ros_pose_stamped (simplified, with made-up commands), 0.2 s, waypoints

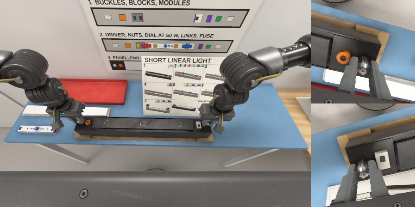R 363 -222 961, 0 0 -100, 6 100 0, 19. L 376 333 961, 0 0 -100, -1 100 0, 19. Base. Head 0 57. Camera 120 0 1497, 54 0 -84, 0 -100 0
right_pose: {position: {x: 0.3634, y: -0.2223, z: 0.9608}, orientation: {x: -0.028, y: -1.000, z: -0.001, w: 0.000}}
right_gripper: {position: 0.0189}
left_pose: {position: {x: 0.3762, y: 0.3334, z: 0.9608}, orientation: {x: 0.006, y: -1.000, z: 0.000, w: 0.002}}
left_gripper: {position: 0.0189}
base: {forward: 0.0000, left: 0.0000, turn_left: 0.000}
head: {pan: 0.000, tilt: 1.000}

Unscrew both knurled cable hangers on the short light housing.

right_pose: {position: {x: 0.3635, y: -0.2223, z: 0.9617}, orientation: {x: -0.141, y: -0.990, z: -0.001, w: 0.000}}
right_gripper: {position: 0.0259}
left_pose: {position: {x: 0.3762, y: 0.3332, z: 0.9604}, orientation: {x: -0.111, y: -0.994, z: 0.000, w: 0.002}}
left_gripper: {position: 0.0259}
base: {forward: 0.0007, left: 0.0000, turn_left: 0.000}
